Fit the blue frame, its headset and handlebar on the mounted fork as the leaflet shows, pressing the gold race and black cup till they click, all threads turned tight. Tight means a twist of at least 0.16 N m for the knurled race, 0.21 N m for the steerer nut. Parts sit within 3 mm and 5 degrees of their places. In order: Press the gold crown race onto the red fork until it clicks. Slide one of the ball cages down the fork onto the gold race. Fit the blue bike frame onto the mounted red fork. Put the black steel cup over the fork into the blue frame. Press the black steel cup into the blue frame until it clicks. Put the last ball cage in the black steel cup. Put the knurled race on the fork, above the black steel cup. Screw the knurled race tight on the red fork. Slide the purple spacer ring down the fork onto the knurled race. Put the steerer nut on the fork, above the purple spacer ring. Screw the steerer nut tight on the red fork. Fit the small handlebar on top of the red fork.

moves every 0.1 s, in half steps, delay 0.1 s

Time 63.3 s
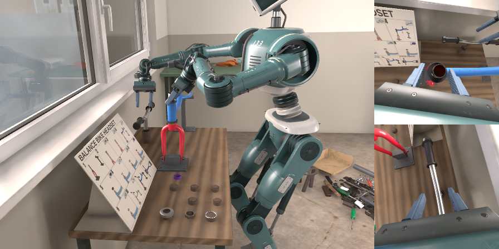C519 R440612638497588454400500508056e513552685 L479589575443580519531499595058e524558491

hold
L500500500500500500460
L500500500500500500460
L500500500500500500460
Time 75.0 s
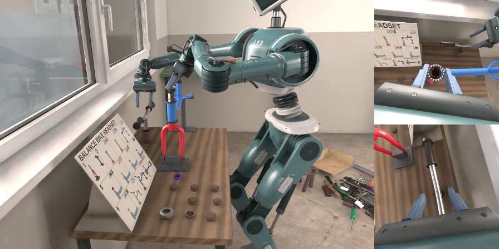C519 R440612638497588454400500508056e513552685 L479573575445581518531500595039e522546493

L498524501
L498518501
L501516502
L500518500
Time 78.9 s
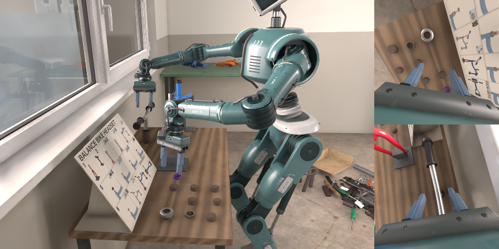C519 R440612638497588454400500508056e513552685 L483632499491599488418499558063e551566465

L486554422513458495500
L488548432511462496500
L490538446509470496500
L492526462508480499500
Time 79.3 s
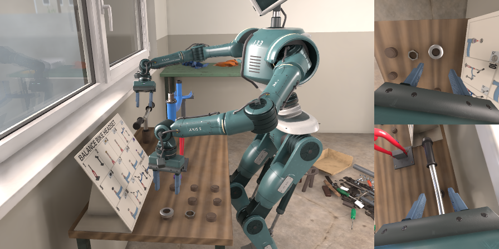C519 R440612638497588454400500508056e513552685 L480643482499600496405500530063e552570465

L494516474504486500500
L497508486
L499502496500498500500
hold
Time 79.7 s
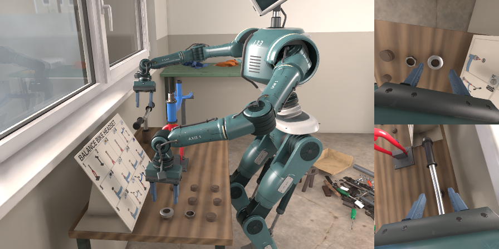C519 R440612638497588454400500508056e513552685 L479647476500600500402499519063e551571467

hold
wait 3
L502518499
L506536500
L506546500499500498500
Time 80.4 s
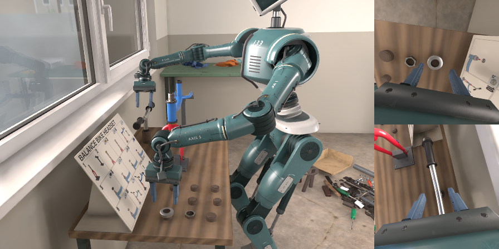C519 R440612638497588454400500508056e513552685 L479648476499600500402499519063e551572467

L504542499
L502534499
L500526500
L500514500
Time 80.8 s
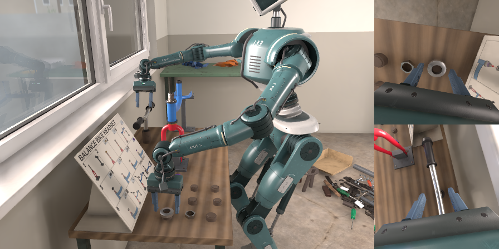C519 R440612638497588454400500508056e513552685 L480657476501600500402500519063e550575470

hold
hold
hold
L500500500500500500460
L500500500500500500460
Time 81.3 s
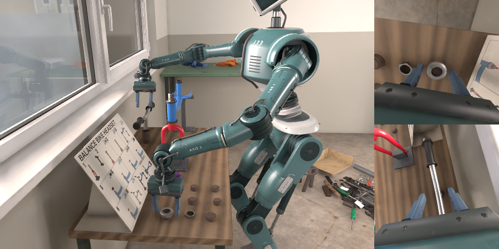C519 R440612638497588454400500508056e513552685 L480659476500600500402500519063e550576471

L500500500500500500460
L500500500500500500460
L500500500500500500490
L500500500500500500490
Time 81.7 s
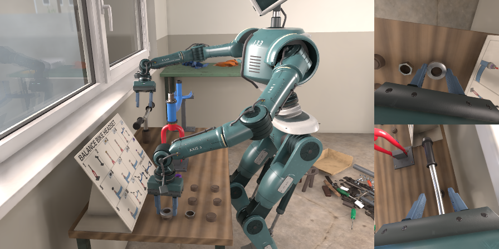C519 R440612638497588454400500508056e513552685 L480659476500600500402500519046e550576471

L500500500500500500490
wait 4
L500480500500498500500e502484488
L499456503500496500500
L500428517500496500500
L499414537502494499500
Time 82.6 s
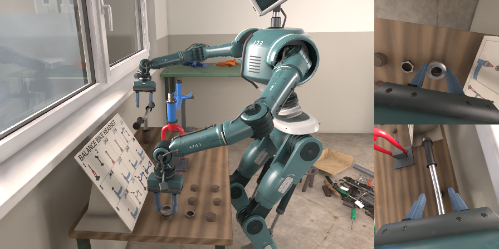C519 R440612638497588454400500508056e513552685 L480655476500600500402500518046e551574468

L499410556500494500500
L501418573499494498500
L500422582501492497500
L498422582502492499500
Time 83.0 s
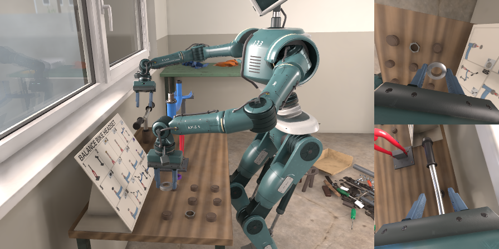C519 R440612638497588454400500508056e513552685 L480637487500600499401500514046e551568465

L500422582502494499500
L500422582500494500500
L500422582499492498500
L499422580501492497500e460476524
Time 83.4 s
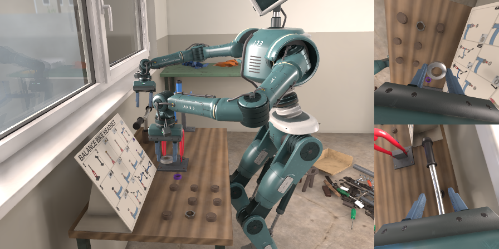C519 R440612638497588454400500508056e513552685 L480620504500600500400500508046e546565467

L499422580502494499500
L499424580500494500500
L500422582500494500500
L500422582501494497500e452460542
